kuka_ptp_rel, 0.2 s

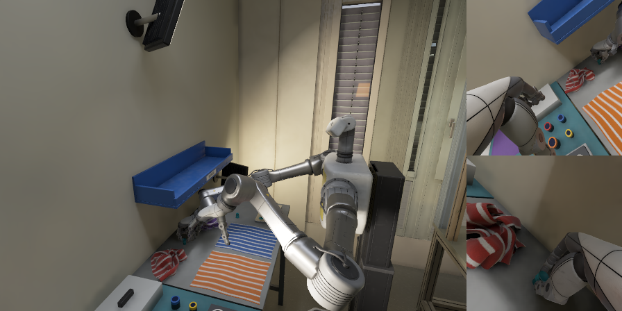R joints 74 5 -62 37 -140 45 -139, 796 136 29, 13 3 -99, 96 26 14, 4, tips 16 37 133, 17 67 135, 7 47 70, -11 45 62. L joints -1 85 23 133 77 -81 41, 489 465 315, 0 0 -100, -100 0 0, 104, tips 9 10 133, 25 -112 135, 7 -113 135, -11 -113 131. Torso joints 754. Base. Camera 159 1179 831, 31 -91 -28, -95 -32 -1

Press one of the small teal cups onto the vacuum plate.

R: PTP_REL {A1 0.00, A2 0.40, A3 -0.17, A4 0.98, A5 -0.10, A6 0.51, A7 0.50}
R: GRIP(0.0)
R: SET_middle({middle_x 0.1, middle_y 1.0, middle_z -0.9})
R: SET_ring({ring_x 0.0, ring_y 0.8, ring_z -1.0})
